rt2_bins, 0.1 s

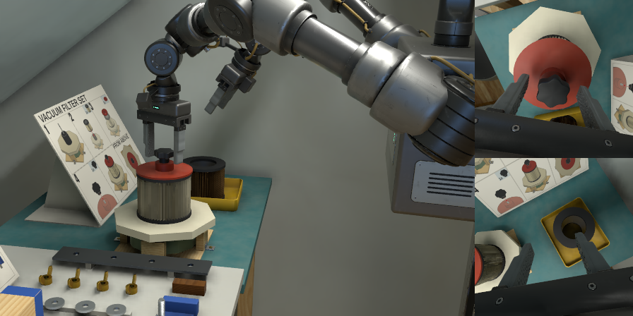R 546 -253 275, 53 -11 -84, -19 -98 0, 60. L 600 -13 212, 0 0 -100, 93 -37 0, 69. Base. Camera 207 1125 575, 19 -94 -29, -98 -21 4

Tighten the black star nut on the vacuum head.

0 128 128 128 128 128 128 115 127 129 136 127 127 128 94 128 128 128
